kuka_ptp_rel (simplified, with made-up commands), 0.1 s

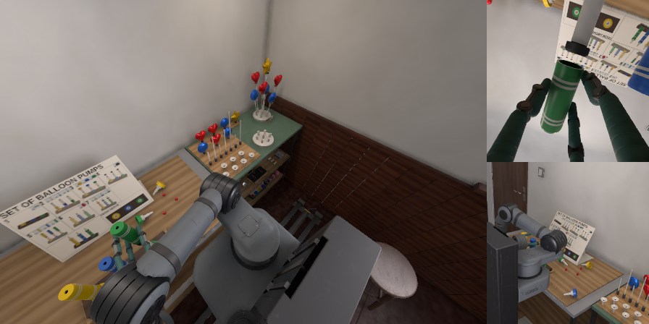R joints 2 -112 66 103 -100 112 72, 389 295 241, 99 -12 -6, 1 48 -87, 59. Torso joints 808. Base. Camera -6 116 846, 45 -44 -78, -70 -71 0

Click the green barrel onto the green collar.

PTP_REL {A1 -0.03, A2 -0.14, A3 0.34, A4 0.05, A5 -0.25, A6 0.22, A7 0.34}
GRIP(49.6)
